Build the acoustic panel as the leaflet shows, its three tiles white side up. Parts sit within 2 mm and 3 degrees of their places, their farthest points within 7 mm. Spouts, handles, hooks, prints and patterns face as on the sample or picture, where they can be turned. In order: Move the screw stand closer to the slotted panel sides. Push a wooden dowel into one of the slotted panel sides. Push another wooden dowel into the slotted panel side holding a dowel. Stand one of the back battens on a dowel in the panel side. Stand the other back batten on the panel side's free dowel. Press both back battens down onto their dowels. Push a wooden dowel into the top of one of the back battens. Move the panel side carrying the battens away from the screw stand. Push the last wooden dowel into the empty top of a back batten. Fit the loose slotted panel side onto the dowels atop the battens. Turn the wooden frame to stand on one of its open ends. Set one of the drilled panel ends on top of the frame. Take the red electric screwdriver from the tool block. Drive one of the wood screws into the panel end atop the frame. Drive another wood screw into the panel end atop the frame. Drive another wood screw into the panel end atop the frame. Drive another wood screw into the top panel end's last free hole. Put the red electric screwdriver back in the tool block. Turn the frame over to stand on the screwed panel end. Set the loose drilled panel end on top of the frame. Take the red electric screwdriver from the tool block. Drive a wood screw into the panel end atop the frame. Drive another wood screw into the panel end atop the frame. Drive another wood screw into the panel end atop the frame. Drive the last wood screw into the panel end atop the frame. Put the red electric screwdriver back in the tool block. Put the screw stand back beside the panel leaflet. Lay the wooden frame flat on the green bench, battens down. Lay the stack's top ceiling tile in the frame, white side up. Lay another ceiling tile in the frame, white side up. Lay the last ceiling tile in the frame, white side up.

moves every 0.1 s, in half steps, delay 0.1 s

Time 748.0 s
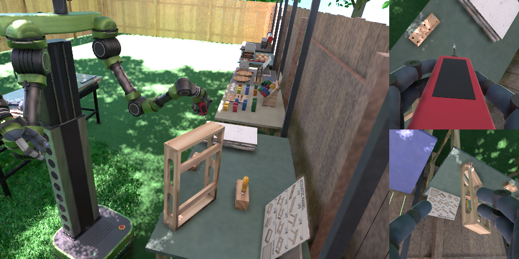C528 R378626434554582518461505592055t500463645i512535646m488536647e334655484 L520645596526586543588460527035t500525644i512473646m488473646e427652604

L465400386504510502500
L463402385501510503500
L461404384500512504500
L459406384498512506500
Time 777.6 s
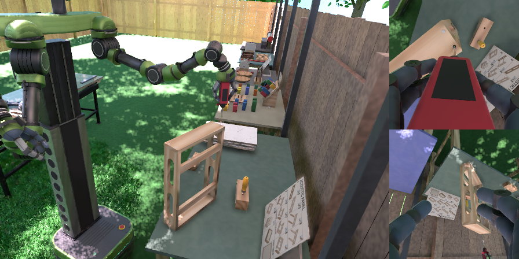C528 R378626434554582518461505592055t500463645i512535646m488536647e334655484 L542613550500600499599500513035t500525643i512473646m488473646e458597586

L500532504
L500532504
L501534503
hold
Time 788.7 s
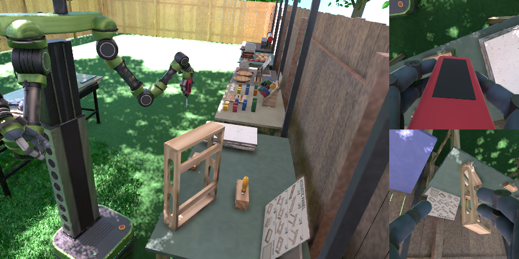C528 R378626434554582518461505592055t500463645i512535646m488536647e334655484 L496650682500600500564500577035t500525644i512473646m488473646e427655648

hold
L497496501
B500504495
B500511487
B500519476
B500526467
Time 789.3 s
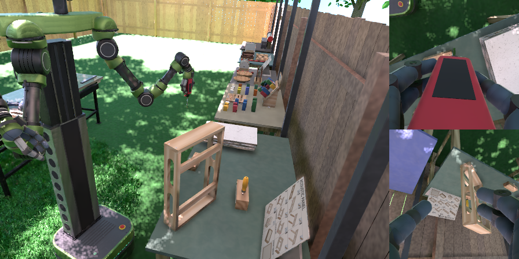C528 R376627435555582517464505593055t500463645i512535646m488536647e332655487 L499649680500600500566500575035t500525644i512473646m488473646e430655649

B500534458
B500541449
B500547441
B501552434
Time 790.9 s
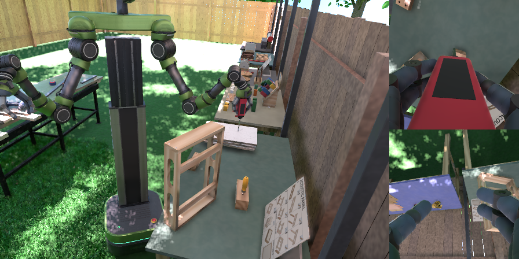C528 R317626516549582471544505589055t500463645i512535646m488536647e325655582 L582650590500600500600500502035t500525644i512473646m488473646e510654620

B501546442
B500540449
B500533458
Lm500536485 B500526467
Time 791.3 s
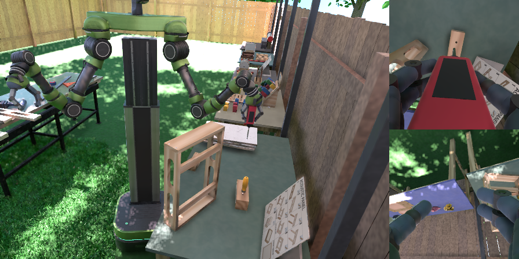C528 R315626532545582464556505583055t500463645i512535646m488536647e332655598 L587650569500600500599500488035t500525644i512473646m488473646e521655608

B500518477
B500510486
hold
hold
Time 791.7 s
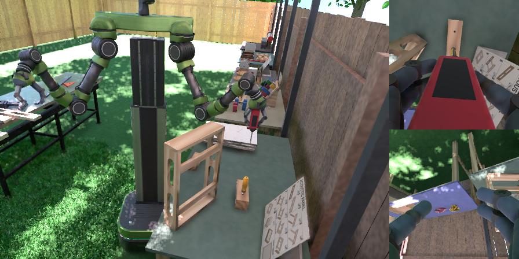C528 R314626540542582462561505579055t500463645i512535646m488536647e335655603 L588650560500600500598500482035t500525644i512473646m488473646e524655604

hold
hold
hold
hold
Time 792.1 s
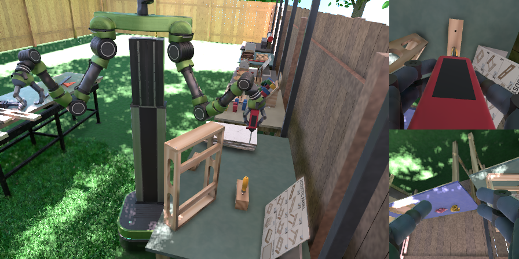C528 R313626539543582462561505579055t500463645i512535646m488536647e335655603 L587649560500600500598500482035t500525644i512473646m488473646e524655604

hold
R499504502 L499502502
R497514503e501514498 L497510503e501514498
R497528503e501528498 L497524503e501528498
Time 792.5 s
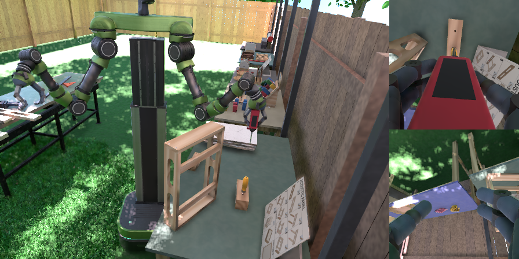C528 R314626539542582462561505579055t500463645i512535646m488536647e335656603 L588650560500600500598500482035t500525644i512473646m488473646e524655604

R498542504e499544497 L497538503e502542496
R498554504e502554501 L499552502e501552498
R499566502e507562505 L501564503e497560503
R499566502e507562503 L501566503e497560501
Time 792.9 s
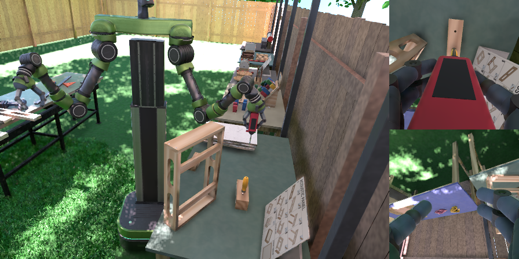C528 R314633540543582462561505579055t500463645i512535646m488536647e335663603 L587656560500600500598500482035t500525644i512473646m488473646e523662604

R498564504e504562502 L498562504e497560501
R498562504e504562502 L498560504e498560499
R498560504e501560498 L498554504e501558498
R498560504e501560498 L499556502e501558498
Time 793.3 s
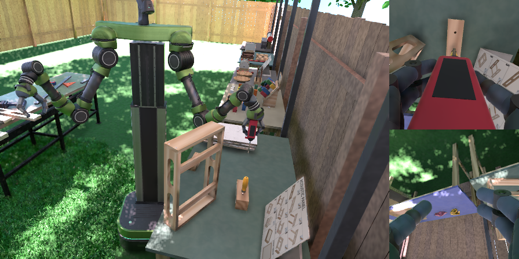C528 R314643539543582462561505579055t500463645i512535646m488536647e336672604 L588667561500600500598500482035t500525644i512473646m488473646e523671605

R499560502e501560498 L499556502e501558498
R499558502e501558498 L499556502e502558496
R499558502e501560498 L499556502e501558498
R498556504e499558497 L498552504e502558496
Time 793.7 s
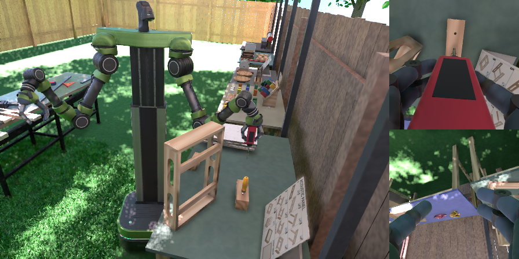C528 R314652539543582462561505579055t500463645i512535646m488536647e336681604 L588676560500600500598500482035t500525644i512473646m488473646e523680604

R498556504e499558497 L498554504e502558496
R498556504e499558497 L498554504e502558496
R498560504e501560498 L499556502e501558498
R499560502e503560499 L499558502e501558498
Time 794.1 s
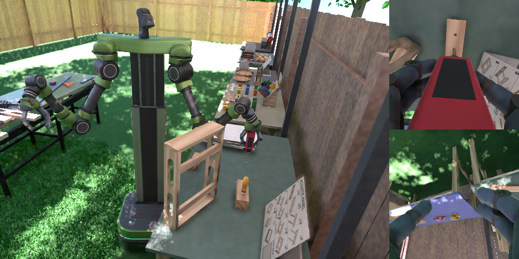C528 R314662540543582462561505579055t500463645i512535646m488536647e336690604 L587685561500600500598500482035t500525644i512473646m488473646e523689604

R499560502e503560499 L499556502e501558498
R499558502e501558498 L499554502e501558498
R498556504e499558497 L498552504e502558496
R498552504e495556496 L498550504e504556495
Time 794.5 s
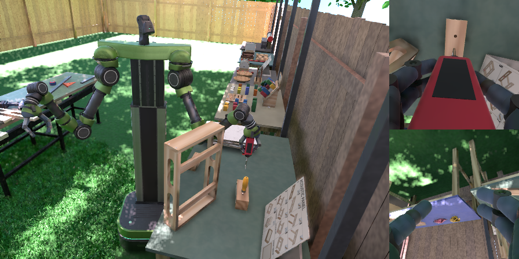C528 R314670539543582462561505579055t500463645i512535646m488536647e336699604 L588693560500600500598500482035t500525644i512473646m488473646e523698604

R498544504e492552492 L498542504e508552492
R499532502e492540492 L499530502e505540493
R499518502
hold
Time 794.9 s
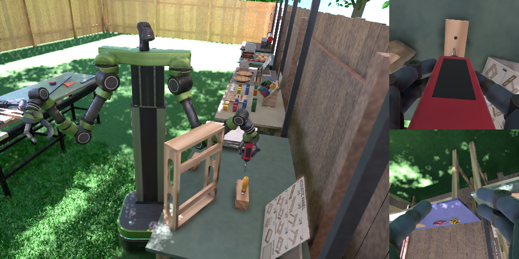C528 R314676540543582462561505579055t500463645i512535646m488536647e335706603 L587700561500600500598500482035t500525644i512473646m488473646e524705604

hold
hold
L503518508
L506540511501498503500
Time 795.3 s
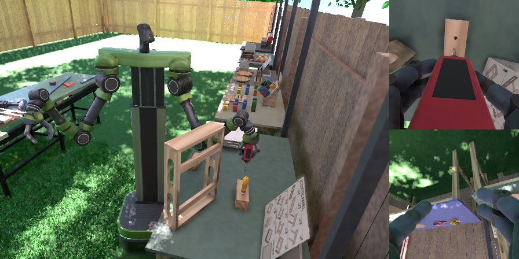C528 R314677540543582462561505579055t500463645i512535646m488536647e335706603 L588701561500600500598500482035t500525644i512473646m488473646e524706604

L507568514
L507584514
L504582510
L501570507
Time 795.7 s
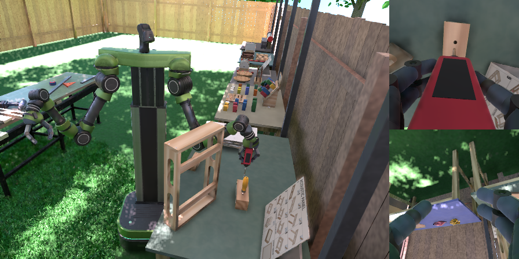C528 R314677539543582462561505579055t500463645i512535646m488536647e335706603 L589713562499600501599501483035t500525644i512473646m488473646e520709608

L500544504
L499522502
hold
hold
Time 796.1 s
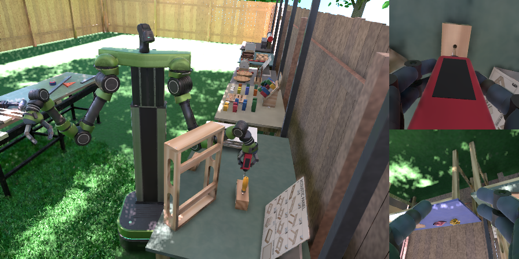C528 R314677539543582462561505579055t500463645i512535646m488536647e335706603 L589718562499600501599501483035t500525644i512473646m488473646e517711610

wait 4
L497496501
hold
hold
L499506502
L500516500
L502524501
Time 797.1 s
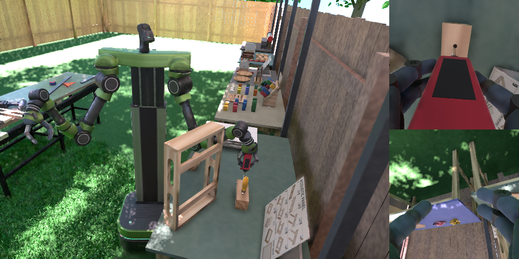C528 R314677539543582462561505579055t500463645i512535646m488536647e335706603 L589719562499600500599501483035t500525644i512473646m488473646e517711611

L501526503
L499524502
L499520502
L499512502
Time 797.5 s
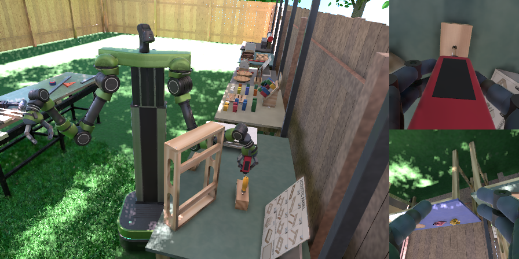C528 R314677539543582462561505579055t500463645i512535646m488536647e335706603 L589723562499600501599501483035t500525644i512473646m488473646e516712612

hold
hold
hold
hold
L499512502
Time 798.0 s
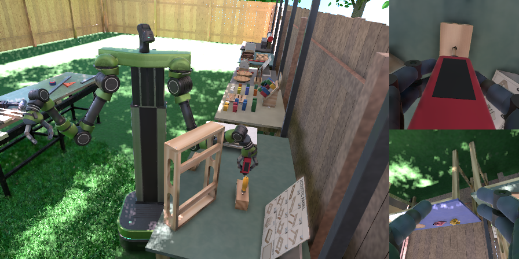C528 R314677539543582462561505579055t500463645i512535646m488536647e335706603 L589724562499600500599501483035t500525644i512473646m488473646e515712612

L499528502
L499544502
L499552502
L498568504
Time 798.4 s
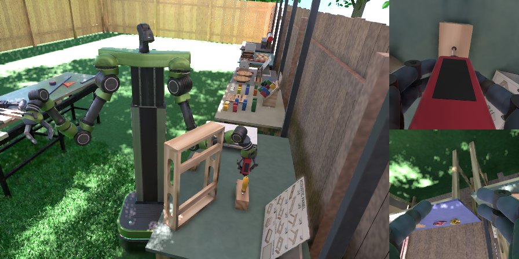C528 R313677540543582462561505579055t500463645i512535646m488536647e335706603 L589726562500600500599500483035t500525643i512473646m488473646e514712613

L499582502m500535486
L503564499
L501534503
hold
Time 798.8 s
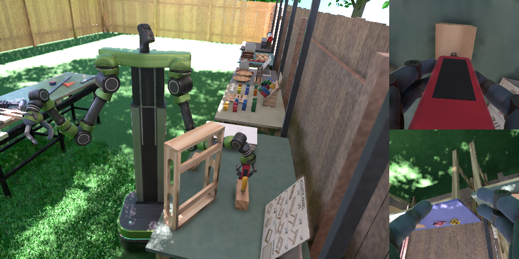C528 R314677539542582462561505579055t500463645i512535646m488536647e335706603 L589737562498600501599502483035t500525644i512473646m488473646e511714615

L498504504
hold
hold
hold
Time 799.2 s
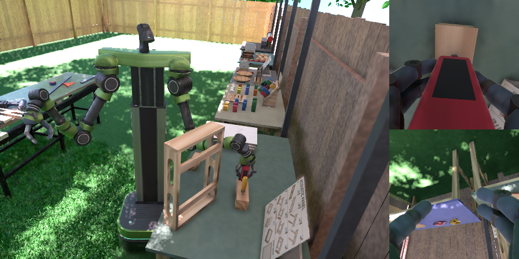C528 R313677540543582462561505579055t500463645i512535646m488536647e335706603 L589738562499600500599501483035t500525644i512473646m488473646e511715616

hold
L499498502t500468485i500527490m500527490
Lt500488497i500510498m500510498
Lt500501500i500499500m500499500
Lt500502500i500498500m500498500
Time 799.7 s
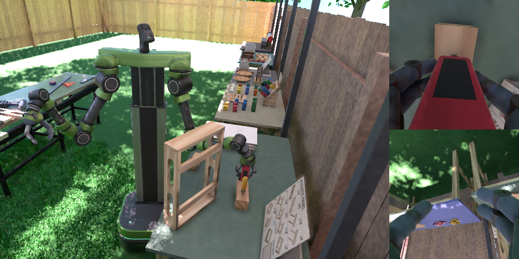C528 R314677539543582462561505579055t500463645i512535646m488536647e335706603 L589738562499600500599501483039t500528644i512472646m488472646e511715616

Lt500502500i500497500m500497500
Lt500503500i500496500m500496500
Lt500511500i500490500m500490500
Lt500511501
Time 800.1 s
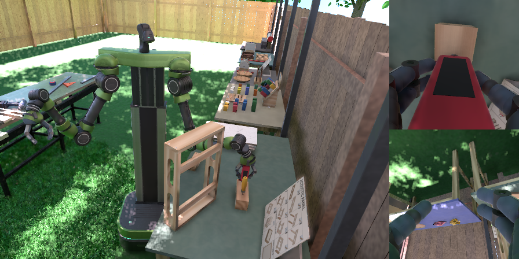C528 R314677540543582462561505579055t500463645i512535646m488536647e335706603 L589738562499600500599501483047t500532644i512467646m488467646e511715616

hold
hold
hold
hold
L499478502t500501500
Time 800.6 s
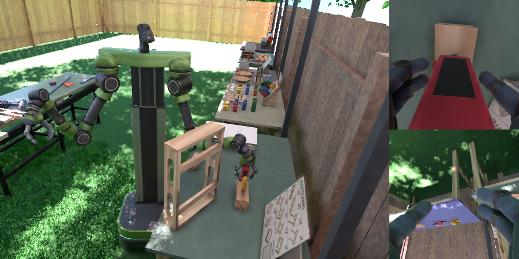C528 R314677539543582462561505579055t500463645i512535646m488536647e335706603 L589738562499600500599501483062t500540645i512461646m488461646e511715616

L499456502
L499426502
L501408503
L499398502
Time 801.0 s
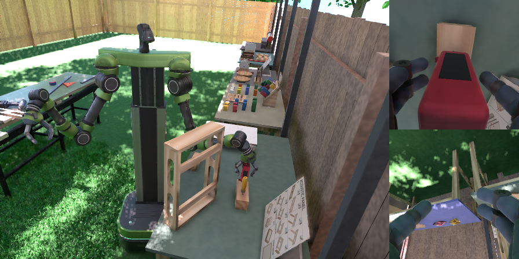C528 R314677539543582462561505579055t500463645i512535646m488536647e335706603 L589730562499600500599501483062t500540645i512461646m488461646e513713614

L499396502
L499408502
L499424502
L498452504
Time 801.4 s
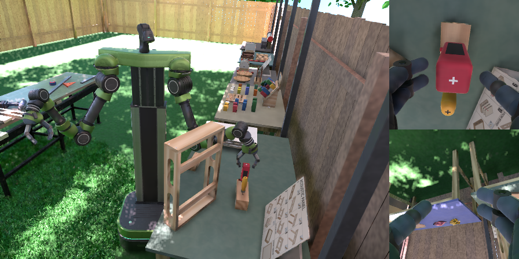C528 R314677539543582462561505579055t500463645i512535646m488536647e335706603 L589714562499600500599501483062t500540645i512461646m488461646e518710610

hold
hold
L501496503
hold
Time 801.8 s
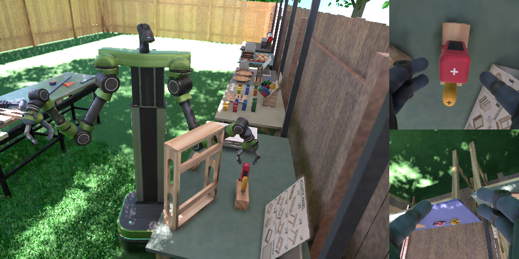C528 R314677539543582462561505579055t500463645i512535646m488536647e335706603 L589712562499600500599501483062t500540645i512461646m488461646e519709609

hold
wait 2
B496501500
B484504500
B468508500
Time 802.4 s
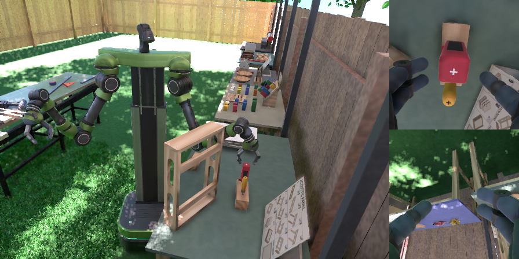C528 R314678540543582462561505579055t500463645i512535646m488536647e335706605 L589713563499600501599501483062t500540645i512461646m488461646e520709611

B456512500
B453513500
B460511500
B476506500
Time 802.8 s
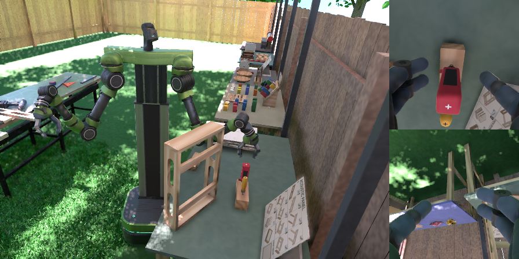C528 R319676562542582461561506579055t500463645i512535646m488536647e339706623 L594712584499600500599501483062t500540645i512461646m488461646e524709629

hold
hold
hold
hold
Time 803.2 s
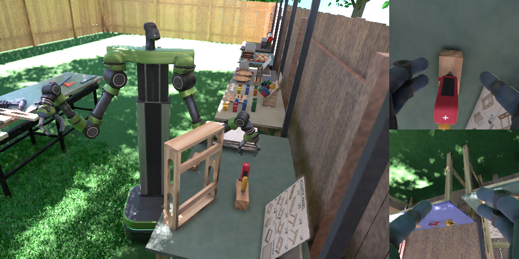C528 R318678560543582462561505579055t500463645i512535646m488536647e340706624 L594713582499600501599501483062t500540645i512461646m488461646e525709630

L503496514498500499500
hold
hold
L499500497
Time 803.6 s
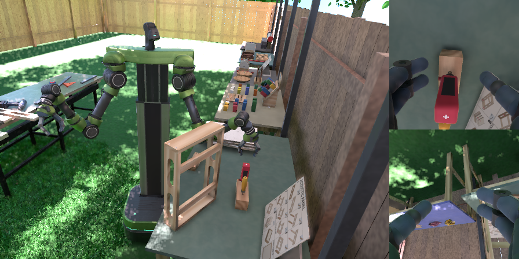C528 R319677562542582461561506579055t500463645i512535646m488536647e340706625 L594712585499600500599501483062t500540645i512461646m488461646e525709630

hold
hold
hold
hold
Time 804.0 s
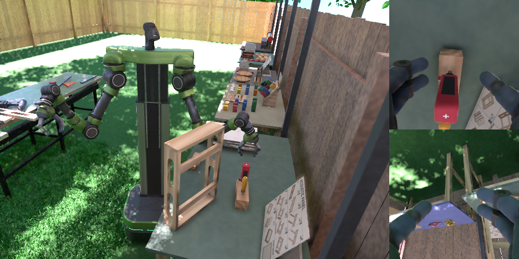C528 R319677561543582462561505579055t500463645i512535646m488536647e340706624 L594713583499600500599501483062t500540645i512461646m488461646e524709630

R500498504 L484506507503500497500t500504500i500496500m500496500
L463516506509500495500t500509500i500491500m500491500
L431532510511500494500
L404544517514500493500t500505500
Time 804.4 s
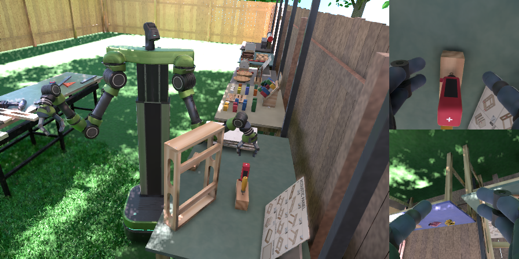C528 R319677561543582462561505579055t500463645i512535646m488536647e340706624 L590714584501600503599499483076t500547645i512454646m488454646e521711631

L385552528512498492500
L374556537511498494500
L371556546511498494500
L369556550511500494500
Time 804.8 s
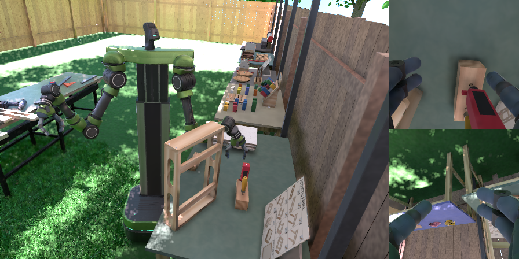C528 R318677561543582462561505579055t500463645i512535646m488536647e340706624 L572723589505599509599496484079t500549645i512452646m488452646e506717640

L371554557513500495500
L373554562513502495500
L374550569514502497500
L377550573516504498500
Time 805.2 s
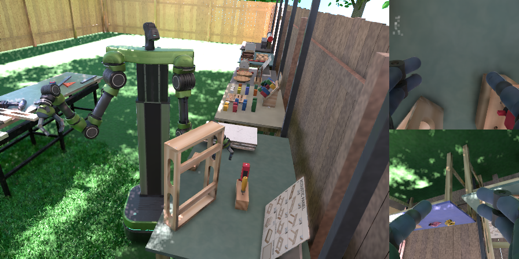C528 R318677561543582462561505579055t500463645i512535646m488536647e340706624 L553731597509598516598494483079t500549645i512452646m488452646e492721655

L381548579518506499500
L385548585518508499500
L391546591520508498500
L395546597522510498500
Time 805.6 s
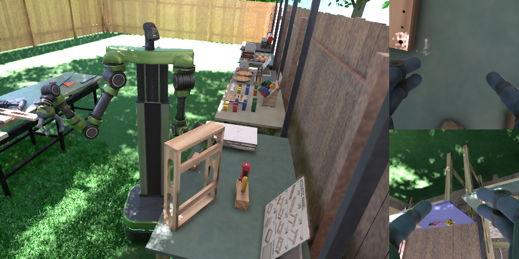C528 R318677561543582462561505579055t500463645i512535646m488536647e340706624 L534738609511596524598494479079t500549645i512452646m488452646e484719674

L400548601524510499500
L407552605525512502500
L422560600525512502500
L439566590523512503500
